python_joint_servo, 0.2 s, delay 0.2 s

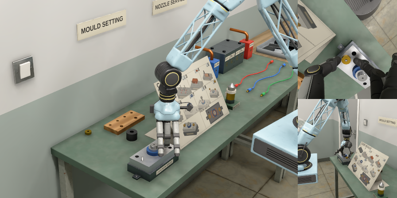R joints -15 32 33 119 -28 38 -75, 476 372 92, 0 -1 -100, -78 62 0, 36, tips 0 -31 176, 30 125 157, 0 28 178, -30 125 157. Torso joints 528. Base. Camera -574 1440 1023, 66 -61 -45, -67 -74 2
arm.servo_j([-0.256, 0.553, 0.577, 2.076, -0.491, 0.655, -1.306])
arm.gripper.move(0.036)
arm.move_thumb(0.000, -0.031, 0.176)
arm.move_index(0.030, 0.125, 0.157)
arm.move_middle(0.000, 0.028, 0.178)
arm.move_ring(-0.030, 0.125, 0.157)
torso.move(0.528)
base.move(0.000, 0.000, 0.000)

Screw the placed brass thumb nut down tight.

arm.servo_j([-0.153, 0.595, 0.713, 2.076, -0.616, 0.698, -1.747])
arm.gripper.move(0.035)
arm.move_index(0.030, 0.124, 0.157)
arm.move_ring(-0.030, 0.124, 0.157)
